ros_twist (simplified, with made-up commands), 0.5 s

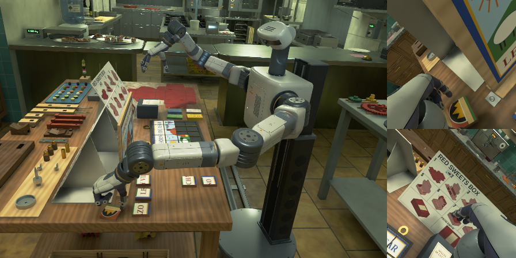R 534 -324 279, 0 0 -100, 100 0 0, 96, tips 15 -12 123, 21 106 124, 4 106 125, -13 107 122, -28 104 102. L 759 383 41, 0 0 -100, -91 42 0, 40, tips 15 -9 125, 15 -85 126, 7 -43 74, -10 -40 66, -21 -39 60. Base. Camera 718 1161 667, -24 -87 -43, -97 23 6

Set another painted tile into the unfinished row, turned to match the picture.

right_twist: {linear: {x: 0.000, y: 0.000, z: 0.000}, angular: {x: 0.00, y: 0.00, z: 0.00}}
right_gripper: {position: 0.096}
right_thumb: {thumb_x: 0.000, thumb_y: 0.000, thumb_z: 0.000}
right_index: {index_x: 0.000, index_y: 0.000, index_z: 0.000}
right_middle: {middle_x: 0.000, middle_y: 0.000, middle_z: 0.000}
right_ring: {ring_x: 0.000, ring_y: 0.000, ring_z: 0.000}
right_little: {little_x: 0.000, little_y: 0.000, little_z: 0.000}
left_twist: {linear: {x: 0.000, y: 0.002, z: -0.047}, angular: {x: 0.00, y: 0.00, z: 0.00}}
left_gripper: {position: 0.041}
left_thumb: {thumb_x: 0.000, thumb_y: 0.000, thumb_z: 0.000}
left_index: {index_x: 0.000, index_y: 0.000, index_z: 0.000}
left_middle: {middle_x: 0.000, middle_y: 0.000, middle_z: 0.000}
left_ring: {ring_x: 0.000, ring_y: 0.000, ring_z: 0.000}
left_little: {little_x: 0.000, little_y: 0.000, little_z: 0.000}
cmd_vel: {linear: {x: 0.000, y: 0.000}, angular: {z: 0.000}}
